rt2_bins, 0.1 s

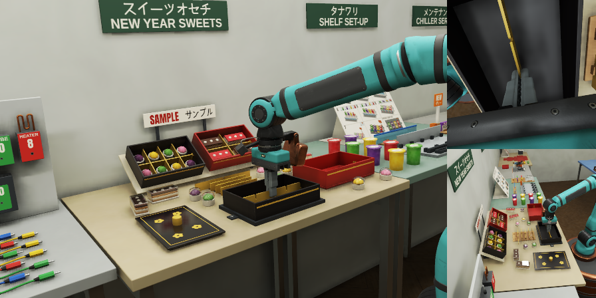R 403 280 881, 0 1 -100, 93 37 0, 2. Camera -618 602 1246, 96 -18 -22, -20 -98 -7

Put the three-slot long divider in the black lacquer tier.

0 128 128 126 128 128 128 254
